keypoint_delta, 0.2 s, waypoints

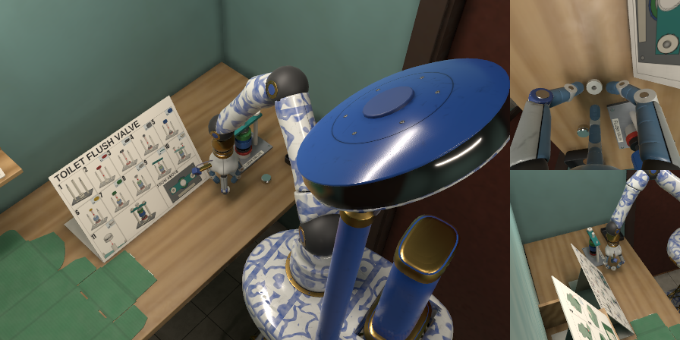R -88 1431 1097, 0 100 0, -1 0 100, 40, tips 0 -28 146, 24 14 147, -24 14 147. Base. Camera 1472, 0 78 63, 100 0 0

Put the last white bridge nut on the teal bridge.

R501513500500500505500500496t500501500i500500500m500500500
